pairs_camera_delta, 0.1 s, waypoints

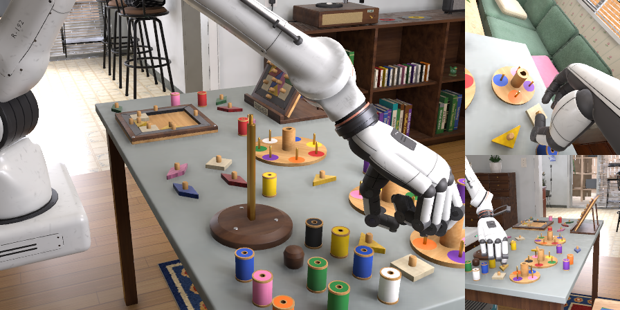R 274 125 839, 5 93 36, 91 10 -40, 13, tips 25 42 154, 25 91 156, 9 62 105, -14 57 94, -30 56 85. Base. Camera 1246, -1 -93 -37

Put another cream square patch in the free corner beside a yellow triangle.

position x=+7 y=+19 z=-12 rotation rx=-0.8 ry=+2.5 rz=+0.7 thumb thumb_x=+0 thumb_y=-1 thumb_z=+0 index index_x=+0 index_y=+0 index_z=+0 middle middle_x=+0 middle_y=+0 middle_z=+0 ring ring_x=+0 ring_y=+0 ring_z=+0 little little_x=+0 little_y=+1 little_z=-2 | base forward=+0 left=+1 turn_left=+0.0
